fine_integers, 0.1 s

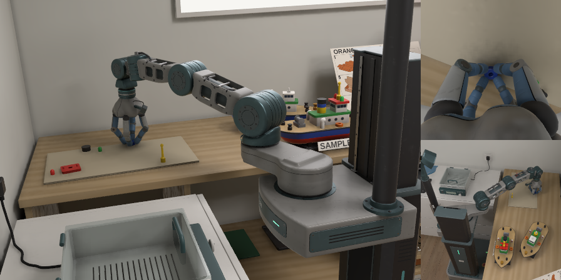R 453 -600 28, 2 -4 -100, 96 -28 3, 22, tips 0 -20 157, 21 0 157, 0 21 158, -21 0 157. Base. Camera 548 1013 557, -22 -92 -32, -97 25 -4
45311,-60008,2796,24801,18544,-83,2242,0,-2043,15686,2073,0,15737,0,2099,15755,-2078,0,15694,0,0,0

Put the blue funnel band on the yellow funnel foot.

45297,-59998,2821,24793,18534,-84,742,0,-1081,15213,540,0,14943,0,470,14878,-627,0,14924,5,-7,-2
